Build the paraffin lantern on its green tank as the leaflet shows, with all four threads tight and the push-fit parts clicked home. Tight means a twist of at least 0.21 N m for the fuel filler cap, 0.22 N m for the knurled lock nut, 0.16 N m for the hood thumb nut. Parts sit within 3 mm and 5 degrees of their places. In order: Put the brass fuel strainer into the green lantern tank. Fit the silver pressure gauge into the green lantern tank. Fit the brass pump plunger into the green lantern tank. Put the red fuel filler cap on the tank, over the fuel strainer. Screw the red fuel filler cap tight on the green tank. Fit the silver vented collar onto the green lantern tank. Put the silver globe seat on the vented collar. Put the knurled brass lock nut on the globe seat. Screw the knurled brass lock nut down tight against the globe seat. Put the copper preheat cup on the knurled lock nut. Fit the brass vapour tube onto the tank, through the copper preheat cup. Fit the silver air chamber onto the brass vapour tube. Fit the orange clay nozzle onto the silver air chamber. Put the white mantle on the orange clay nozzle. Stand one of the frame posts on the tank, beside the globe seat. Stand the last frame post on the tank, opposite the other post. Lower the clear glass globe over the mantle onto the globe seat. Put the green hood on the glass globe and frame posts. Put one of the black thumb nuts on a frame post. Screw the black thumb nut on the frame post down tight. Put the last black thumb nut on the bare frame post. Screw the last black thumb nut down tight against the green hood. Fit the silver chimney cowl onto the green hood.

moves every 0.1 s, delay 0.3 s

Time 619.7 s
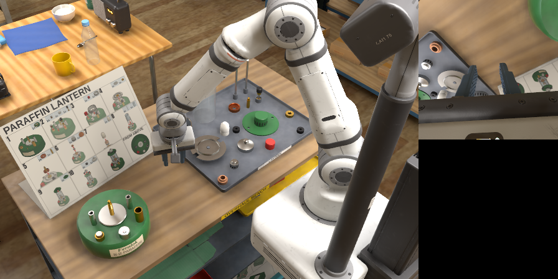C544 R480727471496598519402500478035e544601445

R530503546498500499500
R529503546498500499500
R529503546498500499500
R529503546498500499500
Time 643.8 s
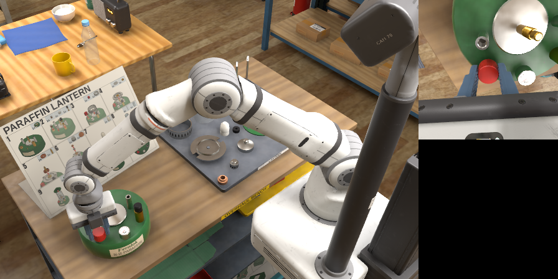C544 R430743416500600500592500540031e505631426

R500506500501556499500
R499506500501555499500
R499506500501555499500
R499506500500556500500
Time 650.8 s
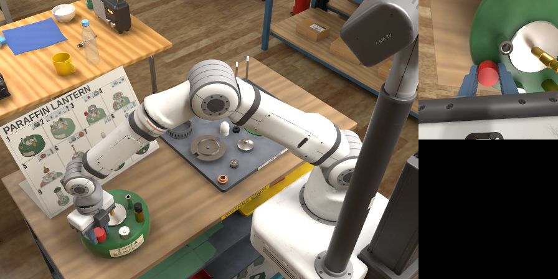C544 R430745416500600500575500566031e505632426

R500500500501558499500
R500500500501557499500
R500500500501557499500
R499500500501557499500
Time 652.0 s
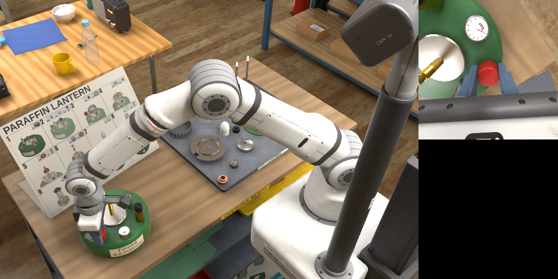C544 R430745416500600500470500405031e505631425

R499500501501557499500
R499500501501557499500
R499500501501558499500
R499500501501558499500
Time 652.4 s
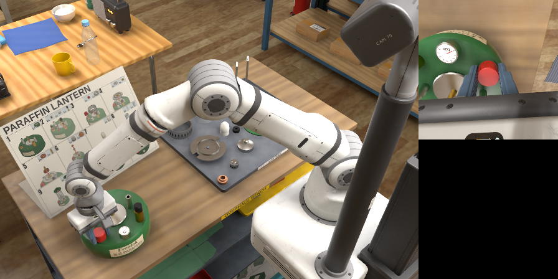C544 R430745416500600499415500448031e505631425

R500500501501557499500
R500500501501557499500
R500500501501557499500
R500500501501557499500
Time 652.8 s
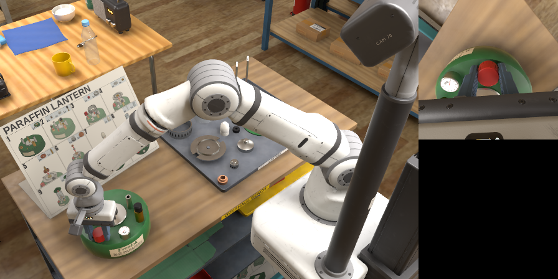C544 R430745416499600499407500538031e505631425

R500500501501554499510
R500500501500535499508
hold
hold
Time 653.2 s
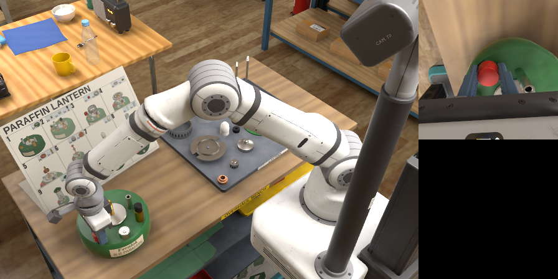C544 R430745416499600500461500592033e505631425

R501500500501496499500
R501499500500477500500
R500499500500456500500
R500500500500445500500
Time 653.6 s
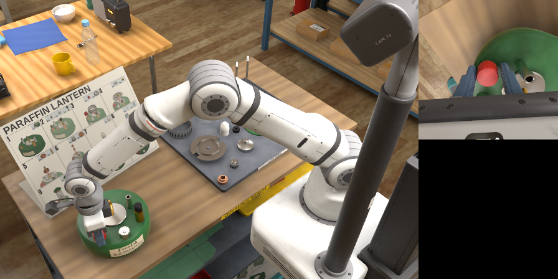C544 R430746416500600500463500593039e505632425

R500500499499443500500
R500500500499443500500
R500499501499443500500
R501500500500443500500
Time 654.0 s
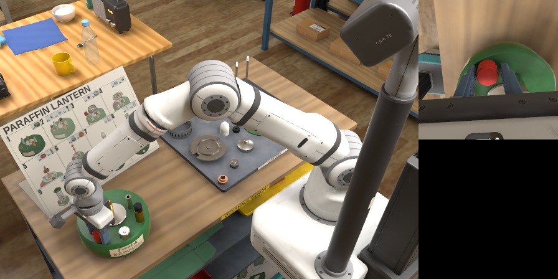C544 R430746416500600500411500546039e505632425

R500500500500443500500
R500500500500443500500
R500500500499443500500
R500500500499442500500
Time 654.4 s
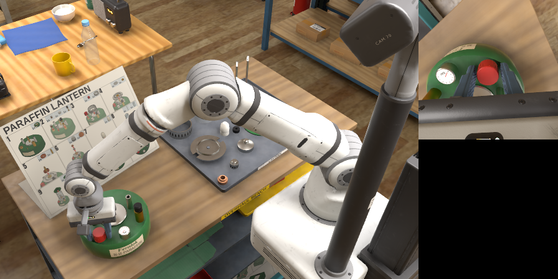C544 R430745416500600500406500466039e505632425

R500500500499442500500
R500500500500443500500
R501500500500443500500
R500499500500443500500
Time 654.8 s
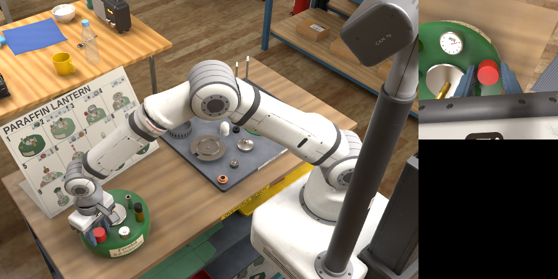C544 R430746416500600499472500404039e505632426

R500499500499443500500
R500500500499443500500
R500500500500443500500
R500500500500443500500
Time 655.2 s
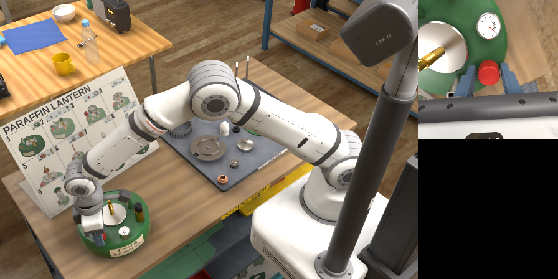C544 R430745416500600500542500409039e505632426

R500500500499443500500
R500500500499443500500
R500499500500443501500
R500499500500442501500
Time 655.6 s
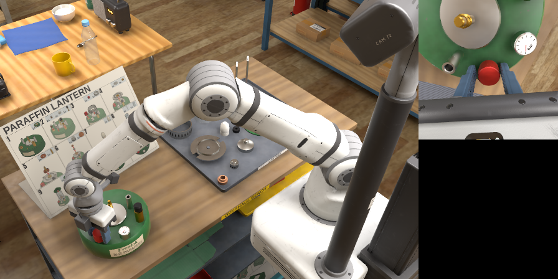C544 R430746416501600500595499469039e504632426

R501500500499442500500
R500500500499443500500
R500500500500443500500
R500499500500443500500
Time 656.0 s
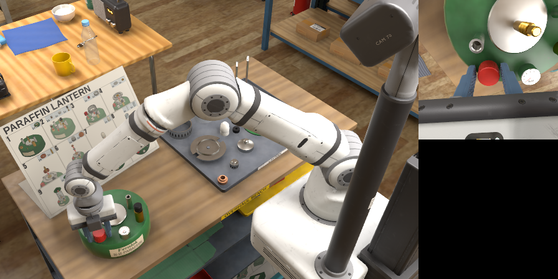C544 R430746416500600500581500559039e505632426

R501500500499447500500
R500500500499466500500
hold
R500500500500498500500
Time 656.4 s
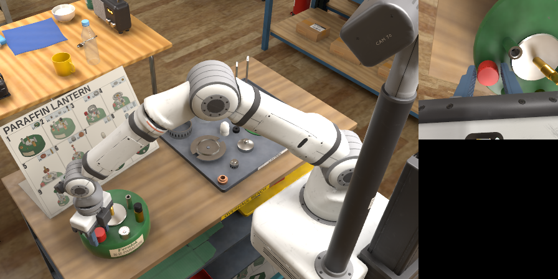C544 R430745416500600500524500597039e505632425

R500500500500500500461
hold
hold
hold
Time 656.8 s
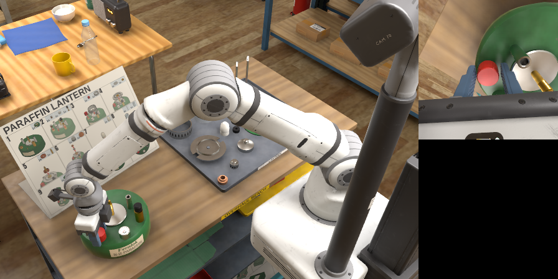C544 R430745416500600500512500599036e504632426

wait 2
R500500500500523500500
R500500500501546500500
R500500500501556500500
R500500500501557500500
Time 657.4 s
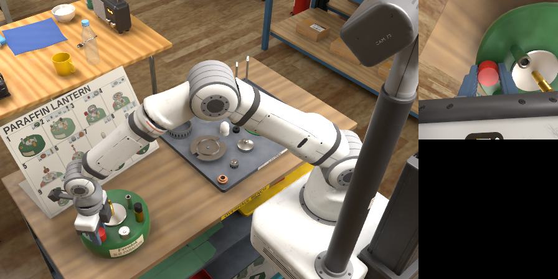C544 R430745416500600500524500597031e504632426

R500500500501557500500
R500500500501557499500
R500500500501557499500
R500500500501558499500
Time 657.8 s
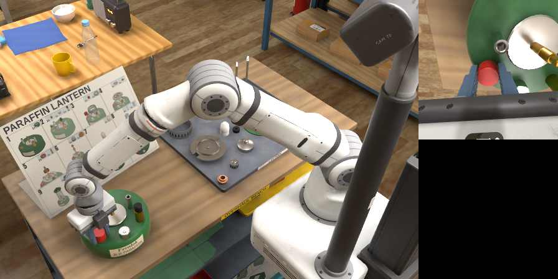C544 R430746416500600499582501558031e505632426

R500500500501558499500
R500500500501557499500
R499500500501557499500
R499500500501557499500
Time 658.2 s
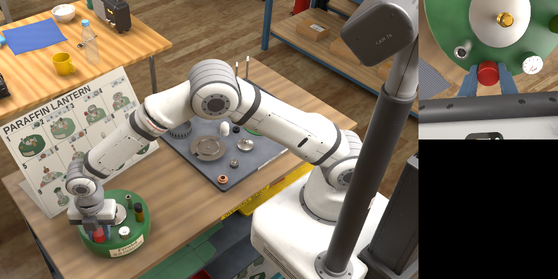C544 R430746416499600499595501468031e505631426

R499500500500557499500
R499500500500557499500
R499500500500558499500
R499500500500558499500
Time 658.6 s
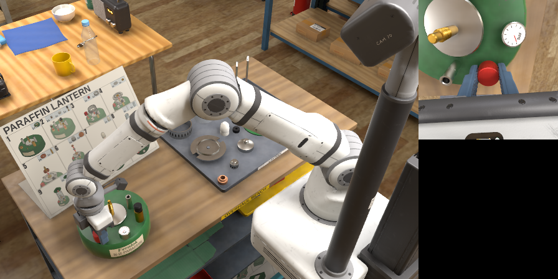C544 R430746416500600500541500409031e505632425

R499500500500557500500
R499500500501557500500
R499500501501557500500
R499500501501557500500
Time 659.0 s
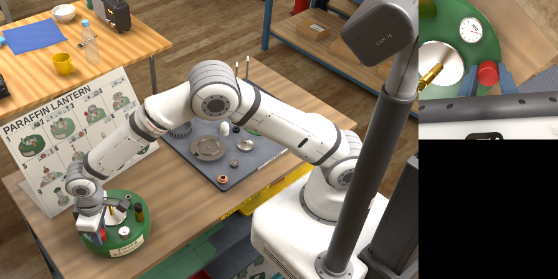C544 R430746416500600500470500405031e505632425

R499500501501557499500
R499500501501558499500
R499500501501558499500
R499500501501557499500
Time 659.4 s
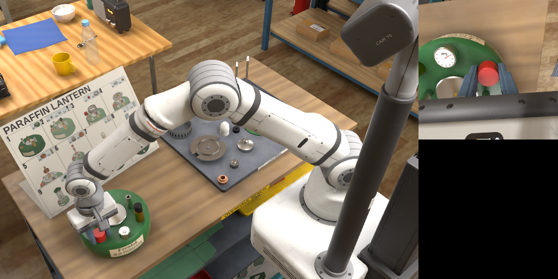C544 R430746416500600499406500467031e505632425

R500500501501557499500
R500500501501557499500
R500500501501557499500
R500500501501554499510
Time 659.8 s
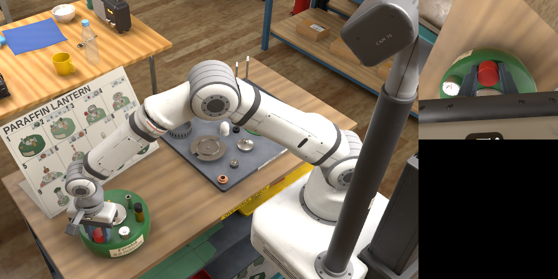C544 R430746416499600500412500547031e505632425

R500500501500535499508
hold
hold
R501499500501496500500
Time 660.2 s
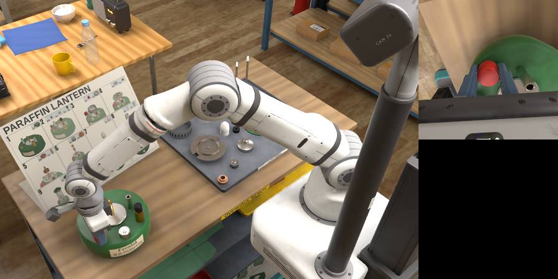C544 R430746416500600500463500593040e504632426

R500499500500477500500
R500500499500457500500
R500500500499446500500
R501500500499443500500
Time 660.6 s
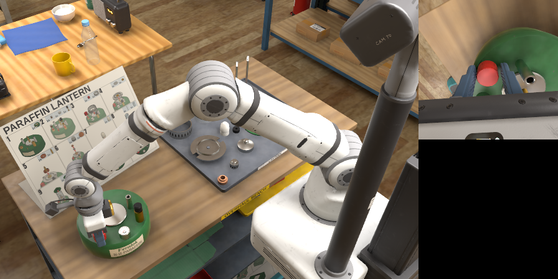C544 R430746416500600500460500592039e504632425

R500499500499443500500
R500500500500444500500
R500500500500444500500
R500500500499444500500
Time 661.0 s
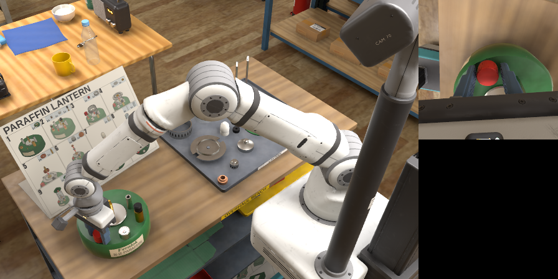C544 R430746416500600500407500538039e504632425

R500500500499443500500
R500500500499443500500
R500500500500443500500
R500499500500444500500
